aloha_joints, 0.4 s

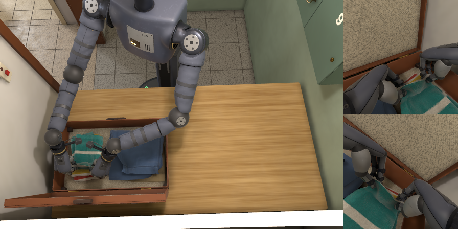R joints 51 9 -33 49 40 -60 -13, 704 -119 100, -7 2 -100, 87 48 -5, 2, tips 17 36 125, 21 52 126, 6 53 125, -13 48 122, -27 49 109. L joints 48 11 -61 65 25 -45 81, 673 -33 101, 9 -56 -82, -97 -24 6, 2, tips 15 -34 124, 22 -51 126, 3 -52 127, -13 -47 122, -28 -82 110. Torso joints 798. Base. Camera 693 432 1402, -31 -16 -94, -42 91 -2
[0.844, 0.190, -1.072, 1.140, 0.434, -0.781, 1.411, 0.02, 0.015, -0.034, 0.124, 0.022, -0.051, 0.126, 0.003, -0.052, 0.127, -0.013, -0.047, 0.122, -0.028, -0.082, 0.110, 0.882, 0.165, -0.569, 0.861, 0.706, -1.040, -0.228, 0.02, 0.017, 0.036, 0.125, 0.021, 0.052, 0.126, 0.006, 0.053, 0.125, -0.013, 0.048, 0.122, -0.027, 0.049, 0.109, 0.798, 0.000, 0.000, 0.000]

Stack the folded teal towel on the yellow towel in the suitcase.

[0.836, 0.177, -1.064, 1.097, 0.440, -0.753, 1.412, 0.00, 0.022, -0.078, 0.099, 0.018, -0.023, 0.111, 0.005, -0.037, 0.118, -0.012, -0.047, 0.121, -0.028, -0.083, 0.110, 0.900, 0.147, -0.582, 0.810, 0.689, -1.028, -0.236, 0.00, 0.022, 0.081, 0.098, 0.018, 0.024, 0.111, 0.005, 0.041, 0.118, -0.012, 0.047, 0.121, -0.027, 0.050, 0.109, 0.798, 0.000, 0.000, 0.000]
